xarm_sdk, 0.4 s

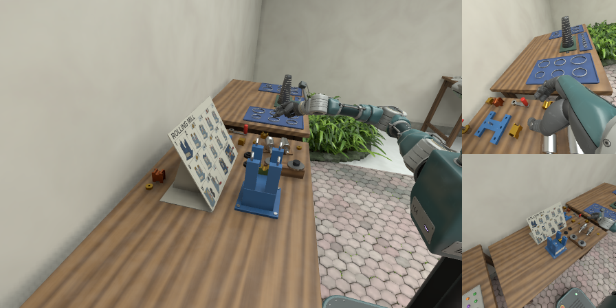R 550 -539 946, 81 -2 -58, -2 -100 0, 42, tips 15 18 124, 23 75 126, 6 75 126, -10 40 66, -21 39 60. Base. Camera 519 647 1362, 17 -85 -49, -97 -24 8
arm.set_servo_cartesian([549.5, -538.6, 945.7, 179.5, -54.5, -0.6])
arm.set_gripper_position(372)
arm.move_thumb(15.1, 18.3, 124.2)
arm.move_index(23.4, 75.2, 125.6)
arm.move_middle(6.5, 75.4, 125.5)
arm.move_ring(-9.7, 39.9, 66.1)
arm.move_little(-21.3, 38.9, 59.7)
base.move(0.0, 0.0, 0.0)

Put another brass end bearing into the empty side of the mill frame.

arm.set_servo_cartesian([544.0, -610.3, 868.9, 179.4, -53.0, -1.3])
arm.set_gripper_position(375)
arm.move_thumb(15.1, 18.1, 124.2)
arm.move_middle(6.4, 75.8, 125.5)
arm.move_ring(-9.7, 39.8, 66.1)
arm.move_little(-21.1, 38.9, 59.8)
base.move(0.0, 0.2, 0.0)
